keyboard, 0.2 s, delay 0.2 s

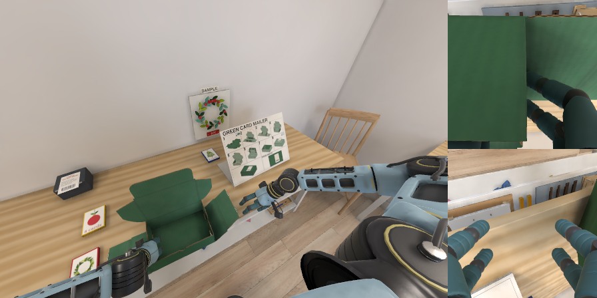R 117 601 335, -48 87 5, -82 -44 -36, 69, tips 18 -43 131, 19 43 131, -19 43 131, -19 -43 131. L -271 635 191, -22 84 49, -91 0 -41, 0, tips 18 8 130, 19 -5 130, -19 -7 130, -19 5 130. Base. Camera 1462, 0 64 77, 100 0 0

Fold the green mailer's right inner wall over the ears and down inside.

R> a29 f5 s14
